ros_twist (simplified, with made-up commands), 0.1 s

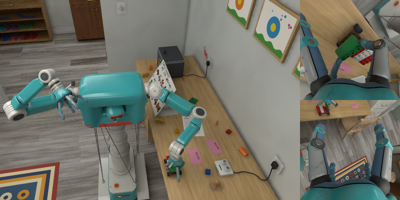R 314 -181 534, 51 55 -67, 62 -77 -16, 126, tips 0 -73 123, 72 0 123, 0 72 123, -72 0 123. L 426 356 78, -8 5 -100, 3 -100 -5, 56, tips 0 34 122, 98 0 107, 0 -36 122, -92 0 112. Base. Camera 1267 83 1412, -74 10 -67, 12 99 1

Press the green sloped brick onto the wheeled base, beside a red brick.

right_twist: {linear: {x: 0.000, y: 0.000, z: 0.000}, angular: {x: 0.00, y: 0.00, z: 0.00}}
right_gripper: {position: 0.126}
right_thumb: {thumb_x: 0.000, thumb_y: 0.000, thumb_z: 0.000}
right_index: {index_x: 0.000, index_y: 0.000, index_z: 0.000}
right_middle: {middle_x: 0.000, middle_y: 0.000, middle_z: 0.000}
right_ring: {ring_x: 0.000, ring_y: 0.000, ring_z: 0.000}
left_twist: {linear: {x: 0.001, y: 0.007, z: -0.056}, angular: {x: 0.00, y: 0.00, z: 0.00}}
left_gripper: {position: 0.042}
left_thumb: {thumb_x: 0.000, thumb_y: 0.000, thumb_z: 0.000}
left_index: {index_x: 0.000, index_y: 0.000, index_z: 0.000}
left_middle: {middle_x: 0.000, middle_y: 0.000, middle_z: 0.000}
left_ring: {ring_x: 0.000, ring_y: 0.000, ring_z: 0.000}
cmd_vel: {linear: {x: 0.000, y: 0.000}, angular: {z: 0.00}}
